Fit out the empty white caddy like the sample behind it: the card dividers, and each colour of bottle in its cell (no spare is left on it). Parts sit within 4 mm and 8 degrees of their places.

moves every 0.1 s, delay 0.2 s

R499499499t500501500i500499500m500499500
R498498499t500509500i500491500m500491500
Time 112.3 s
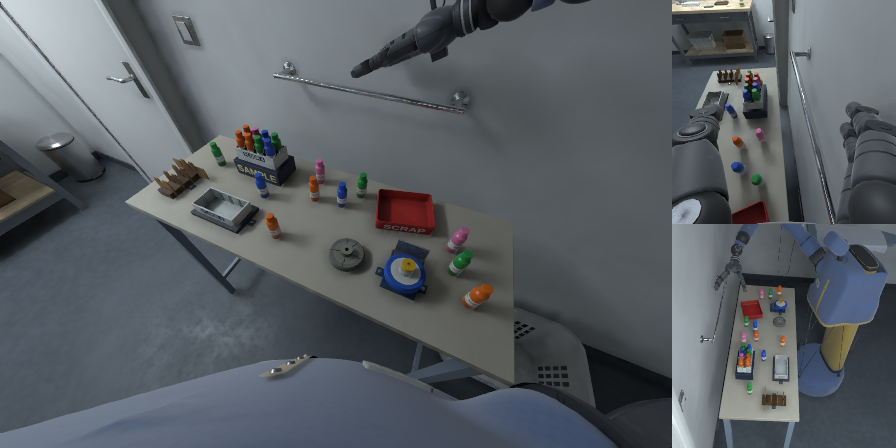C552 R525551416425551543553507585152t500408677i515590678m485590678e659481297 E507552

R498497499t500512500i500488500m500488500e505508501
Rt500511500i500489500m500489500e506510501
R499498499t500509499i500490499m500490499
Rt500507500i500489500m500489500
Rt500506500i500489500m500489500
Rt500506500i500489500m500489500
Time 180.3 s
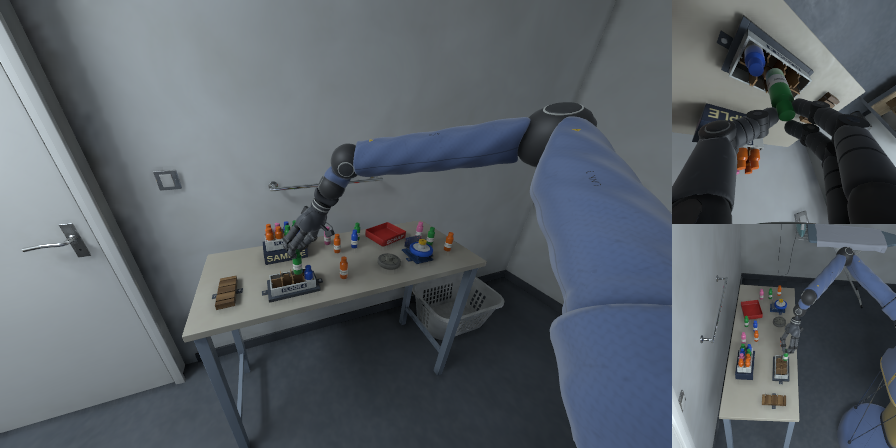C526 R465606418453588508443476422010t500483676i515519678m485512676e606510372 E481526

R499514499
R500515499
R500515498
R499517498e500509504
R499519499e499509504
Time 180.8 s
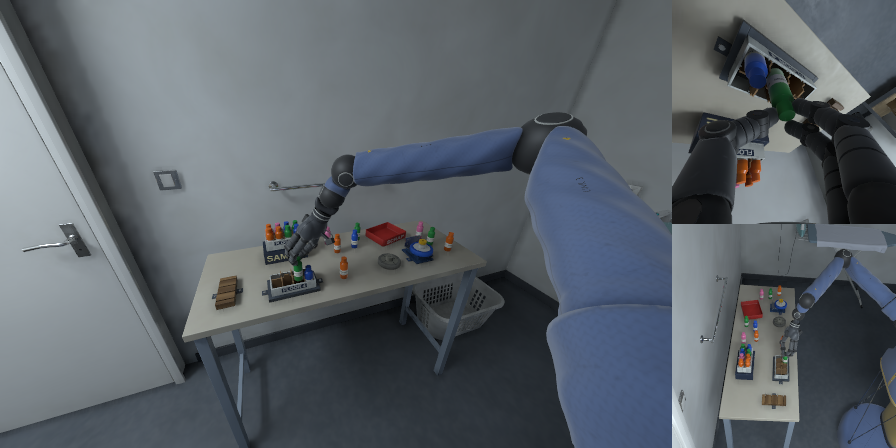C526 R466615419453588507443475422010t500483676i515519678m485512676e606514374 E481526

R500517499
R500514498t500504498i500492497
R499508498t500501499i500497499
R499504499t500499500i500501500m500501500
Rt500498500i500503500m500502500
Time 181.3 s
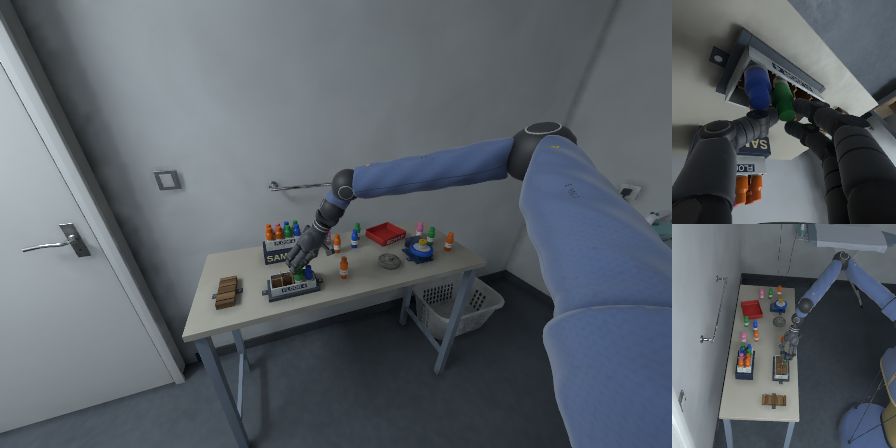C526 R466624418453588507443475422011t500482676i515519678m485512676e605518376 E481526

Rt500497500i500504500m500504500
Rt500496500i500504500m500505500
Rt500495500m500508501
Ri500501500m500507502
Rm500506502
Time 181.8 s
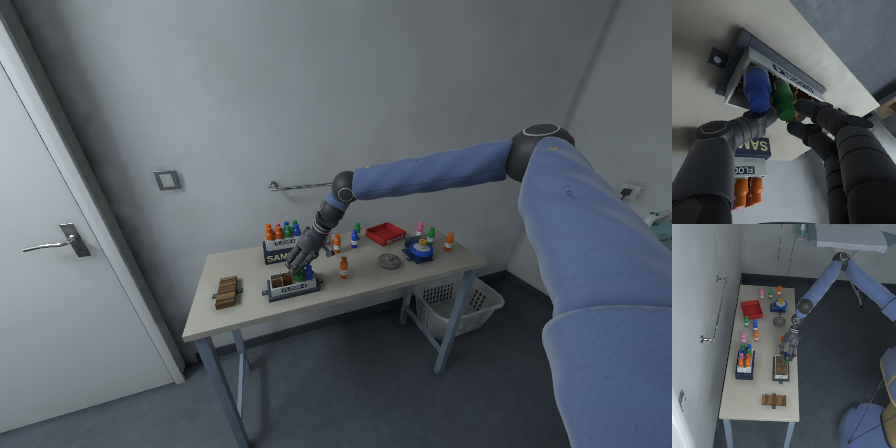C526 R465625418453588507443475422019t500478676i515524678m485516676e605519376 E481526

hold
hold
R500490498
R500480499m500501500
R502471500500501500500e505488494
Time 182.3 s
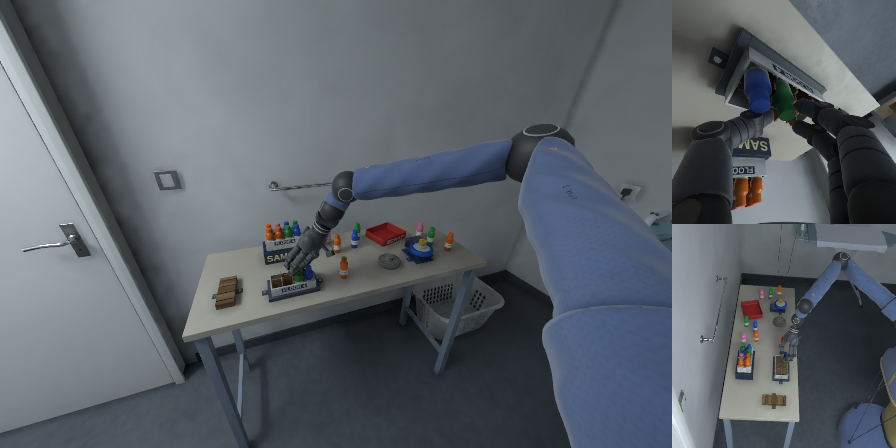C526 R465625418453588507443475422025t500475676i515524679m485522678e605519376 E481526

R509468502500504499500e508485491
R528476509501513498500e520491487
R547488517501522497500e529498484
R557497520500526496500e530500484
R557501521500526496500e526502486
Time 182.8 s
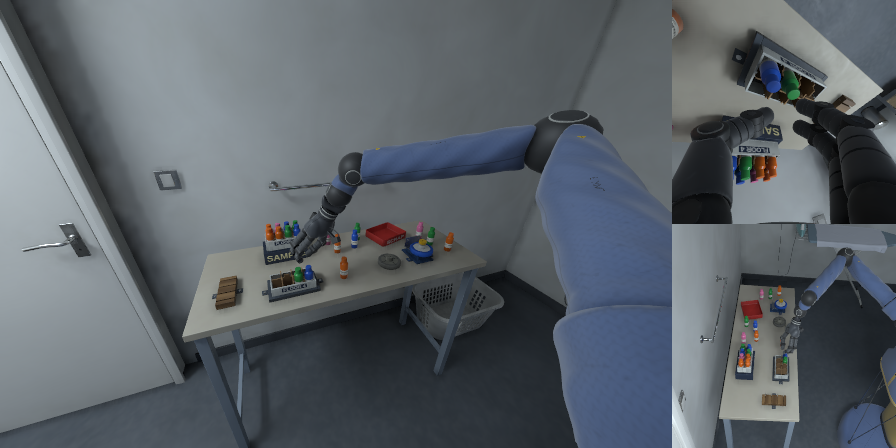C526 R472612421454588512435477428026t500475676i515524679m485523678e611513371 E481526

R555505520501525496500e521505489
R550508518501524495500e518504491
R536511513501518496500e510505496
R521513508501511497500e504506500
R509508503
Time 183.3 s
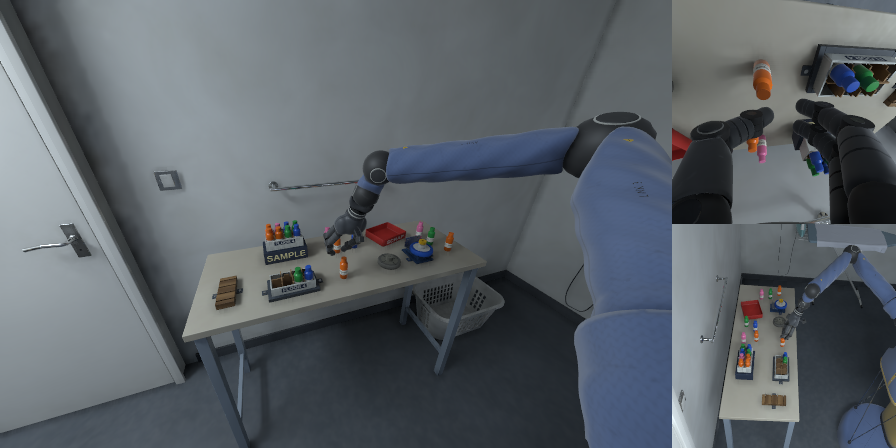C526 R504614434472590532407482468026t500475676i515524679m485523678e624514364 E481526

hold
hold
hold
R499506499500500500500
R498513500
